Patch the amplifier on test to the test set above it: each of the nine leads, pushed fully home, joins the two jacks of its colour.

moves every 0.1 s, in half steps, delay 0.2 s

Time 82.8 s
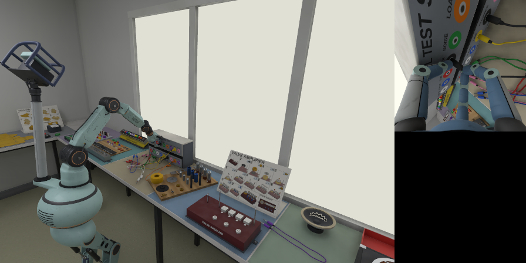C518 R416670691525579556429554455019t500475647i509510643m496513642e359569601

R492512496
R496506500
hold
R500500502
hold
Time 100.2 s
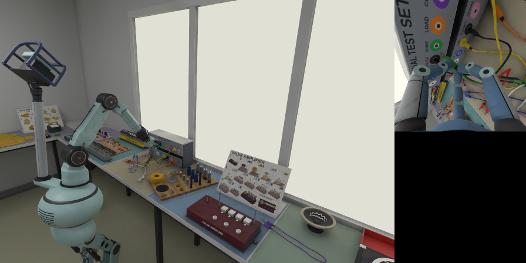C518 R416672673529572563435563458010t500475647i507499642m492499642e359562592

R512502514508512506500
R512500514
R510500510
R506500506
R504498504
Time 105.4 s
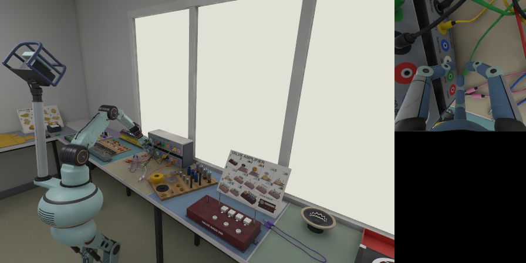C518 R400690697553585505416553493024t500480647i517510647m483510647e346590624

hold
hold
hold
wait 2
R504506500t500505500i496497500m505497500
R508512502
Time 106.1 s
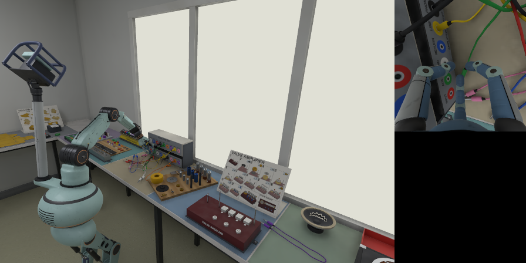C518 R400691697553585504415553493024t500480647i517510647m483510647e346591624

R514520504t500505500i496497500
R518524506t500501499i499499499
R520526508t500511494i486492492m514492492
R520528506t500502500i497499500m502499500
R520528506502502500500t500511495i485492492m515492491
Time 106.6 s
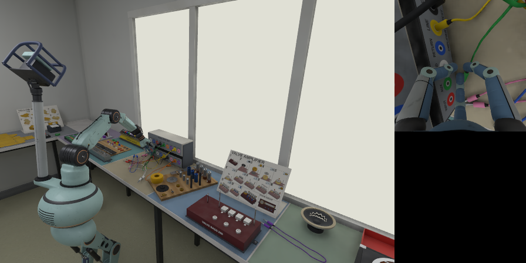C518 R404697698553585504415553493002t500490644i508504643m493504644e349596626

R516528504t500521487i475486479m526485478
R512528502t500497502i503502502m498502502
R508528502m495504503
R502524500500498500500t500495503i506504504m494503503
R496516498i503502502
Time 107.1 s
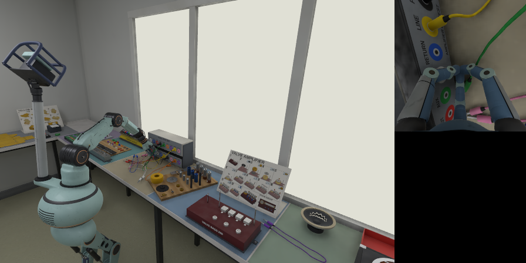C518 R408705699553585504415553494004t500489646i509505645m492505645e351603628

R486508494500496500500m498501501
R478504488500492500500
R470500486500488500500
R466502484500486500500
R466502484500482500500m501504501
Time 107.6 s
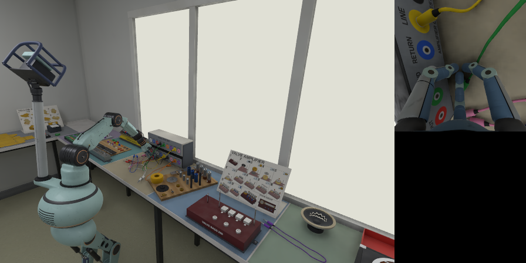C518 R404706697553585507416553489008t500488647i511506647m489503646e350600627

R464502486498478500500
R464504488498476500500m499506502
R466502490500474500500
R472498492500476500500m498504501
R480492492500480500500m497503501
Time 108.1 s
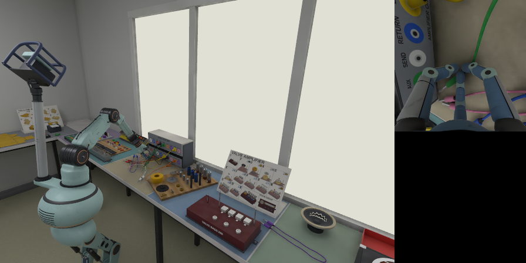C518 R394706694550585518420553472007t500488647i510506646m491506646e346591624

R488478494500480500500
R494462492500476498500
R492452486502466496500m499500500
R486450480504460496500m500498500
R484460478504466496500
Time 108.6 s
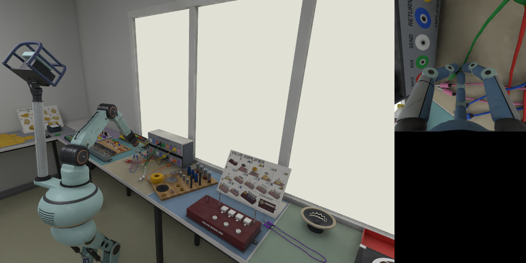C518 R390699692546583530430555455010t500488647i511506647m489509647e345581618

R486474484502478498500
R492488492500488500500
R498496496
R500498498500498500500
hold
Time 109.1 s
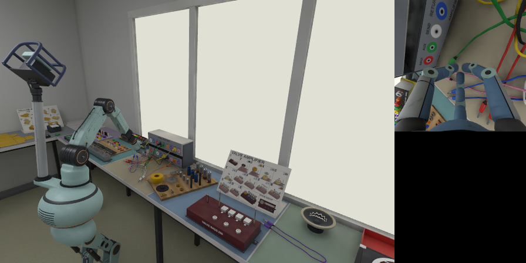C518 R387692688541582540441557443009t500487647i511506647m489507647e345573612

R500500500
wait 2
R496500508500490502500t500494500i505503500m495502500
R490500518500478504500t500491500i508505500m493504500
R484500532500460504500i507504500
R482502544502444504500t500496500
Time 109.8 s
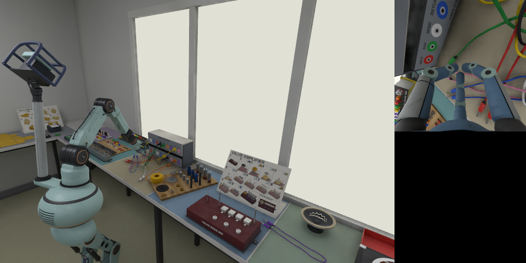C518 R386692690537582543445557439017t500483647i514508646m486508647e345573612

R490506548506432504500
R504508548510426502500
R520508542518430496500
R530510534520440494500
R528508522518456496500
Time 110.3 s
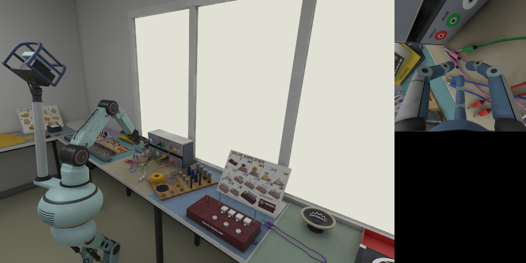C518 R383694702508580559484559421026t500479647i518510647m482510647e355579613

R520506512512472498500
R510504506508486498500
R504502504
hold
R500500500500500500500
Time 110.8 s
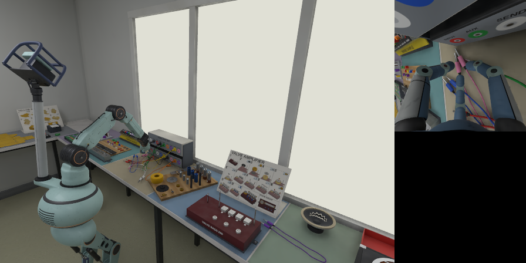C518 R388695706492573568509568427026t500479647i518510647m482511647e362586614

hold
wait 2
R506510502
R512520502500502500500
R518530504500504500500
R518534504
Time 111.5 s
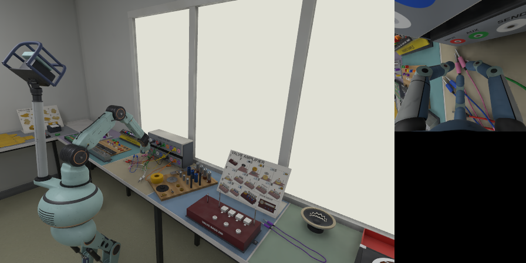C518 R389696706492573568509568427026t500479647i518510647m482511647e363588615

R512534502500502500500
R506528500
R502520498
R500512496500498500500
R496506488498492500500
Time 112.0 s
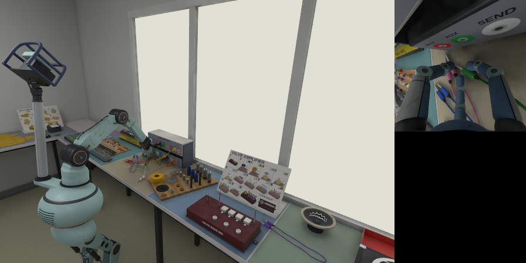C518 R392705707493573568507568427026t500479647i518510647m482511647e366594617

R494502482496486498500
R494500478494484498500
R494500476492482498500
R494500474492480500500
R496500474492482500500
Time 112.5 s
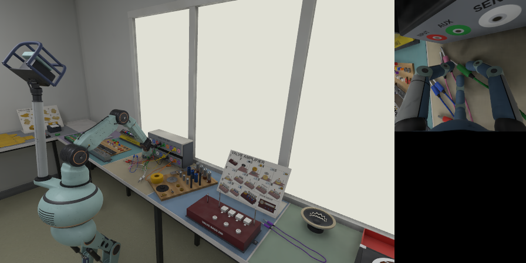C518 R391706702486576563517565426026t500479647i518510647m482511647e367593616

R498500476494484498500
R498500480494486498500
R498502488496490500500
R500502494498494500500
hold
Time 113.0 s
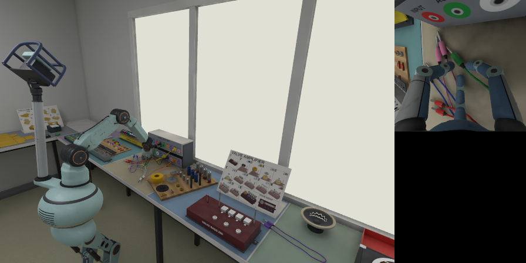C518 R390706696479580557528561425026t500479647i518510647m482510647e369592614

hold
hold
R500502502500502500500i499501500
R500500506498506500500i499502500
R500500508498510498500m499502500
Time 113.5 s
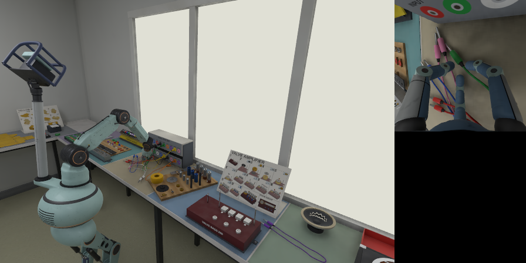C518 R390706696479580556528560425025t500479647i518510646m482510647e369592614

R502500510498512498500
R504502510498512500500i501501501m500501500
R504504508498508500500
R502506504498504498500
R500508502i503501501
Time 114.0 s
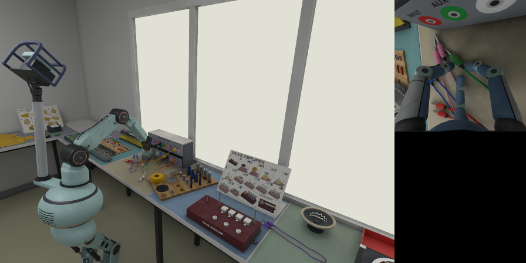C518 R390706698484581556522559422025t500479647i516510646m482510646e367592615

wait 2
Ri504502502
Ri504503502m499503501
Rt500497500i491495501m509496501
Ri481489492m520490492
Rt500497500i482490491m518491492
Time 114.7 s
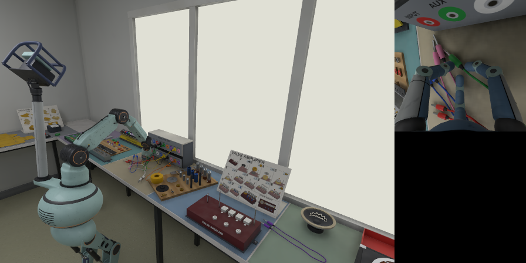C518 R391707698485581556522558422023t500478647i516508646m483508646e367592615

Ri487493492m513493493
Ri489496494m511496495
Rm511497495
Rt500502499i488497494
Rt500504498
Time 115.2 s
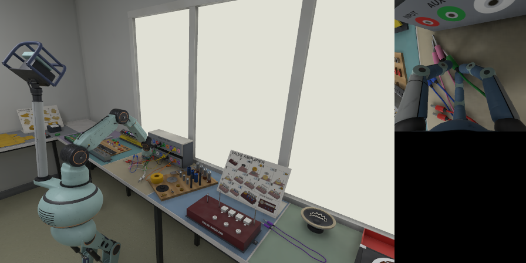C518 R391707698485581556522558422011t500474647i508501644m493502644e367592615

Rt500505498m510498495
Rt500506498i488498493
hold
hold
Rt500496501i483493487m516493487
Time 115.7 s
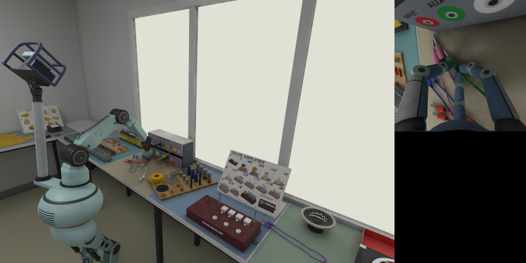C518 R391707698485581556522558422011t500475646i508502644m493502644e367592615

Rt500495501i482493486m517493487
Rt500494501
Rt500497500i481497487m517497488
Rt500501499i481498488
Rt500506498
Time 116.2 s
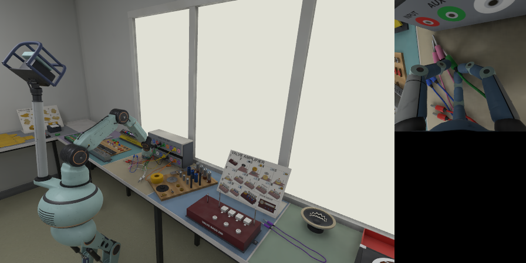C518 R391707698485581556522558422014t500470647i508498642m493498642e367592615

hold
hold
Rt500503500
Rt500506500
Rt500509500
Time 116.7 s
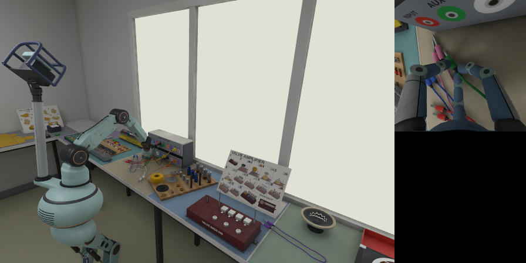C518 R391707698485581556522558422013t500471647i507499641m493499641e367592615

Rt500511499
Rt500518498i502502501m497503501
Rt500526495i514507501m486507501
Rt500527493i514503498m486503498
Rt500522491i514502497m486503498
Rt500512493i507503501m493502501
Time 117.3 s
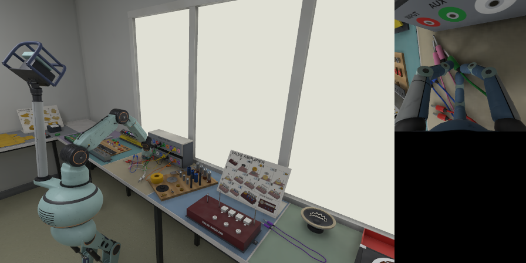C518 R391707699485581557522559422011t500487647i514504643m486504642e367592615

Rt500499497i501502503m499502503
Rt500484501i498501503m503500503
Rt500477503i497499501
Rt500472504
Rt500489504i498500501m502501501
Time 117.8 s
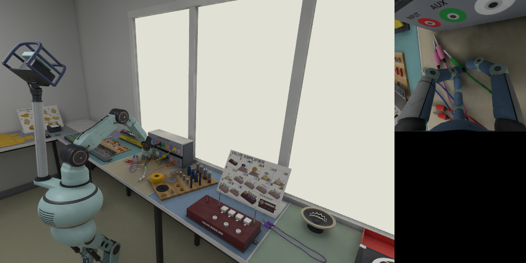C518 R391707698485581556522558422024t500484644i521506644m479506644e367592615

Rt500504502i498501501
Rt500512501m501501500
Rm501501500
Rt500505500m502502500
Rm501501500
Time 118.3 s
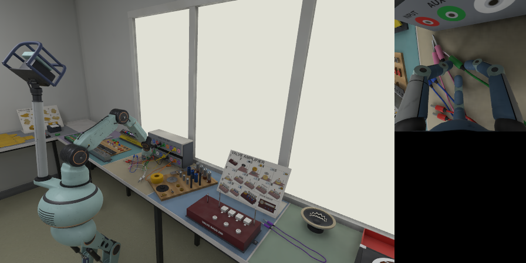C518 R391707698485581556522558422024t500481647i519507644m481507644e367592615

R502500502i499501500
R504502502m499501500
R504506502t500500499
R502508500i501500500m498500500
R500508500t500501499i502501501m498501501
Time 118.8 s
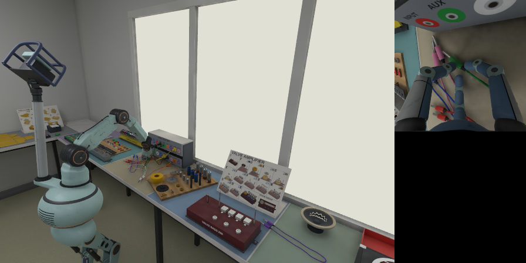C518 R391707699485581556522558422021t500483647i518507644m482507644e367593615

Ri504502502m498502502
Ri505503503m498504503
Rt500503500i506505504m498505504
Ri507506504m497506504
Rt500491500i481494495m519495495
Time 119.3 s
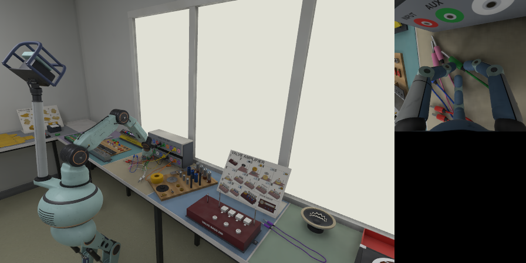C518 R391707698485581556522558422020t500484646i519506645m482506644e367593615

Rt500485499i476494488m524493488
Rt500488500i478494489m521494489
Ri485497490m515496490
R500500500t500503500i485499492m514498492
Rt500505500
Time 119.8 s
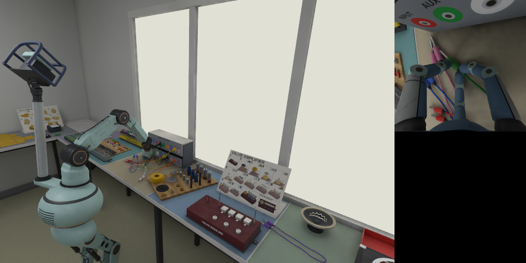C518 R391708699485581556522558422015t500471646i509501642m492502641e367593616

Rt500505500
hold
hold
Rt500504499
Rt500506499
Rt500508498
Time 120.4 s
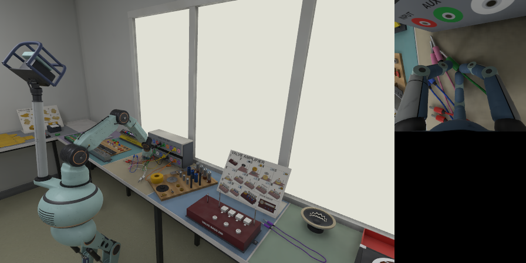C518 R391708699485581556522558422011t500477647i509502642m492502641e367593616

Rt500508498
R500500498t500508497
R500498498
R500492498498504500500
R496484496496510500500
R490476496494522498500t500494502
R484470498492536496500t500489503
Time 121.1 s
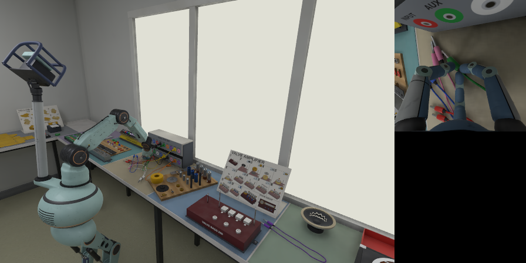C518 R391707698486582556520558421008t500482645i509502642m492503642e366591615

R480468496492546494500t500485504
R480468492494554492500t500492502
R484472492498560490500t500502500
R490480492504562488500t500507498
R498492494508560488500
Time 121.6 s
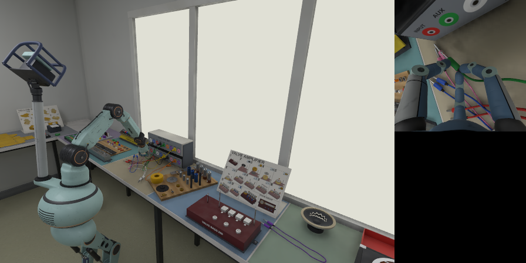C518 R388699697511585552489553416016t500469648i509502642m492503642e354580614

R508504496512556488500
R512508500514544488500
R508506502512530492500
R504504502506516496500
R504504502502508498500
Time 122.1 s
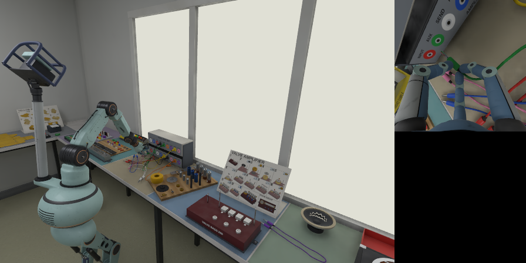C518 R389698696545576546457564437012t500476646i509502642m492503642e346580618

R502502500500504498500
hold
R500500500
hold
hold
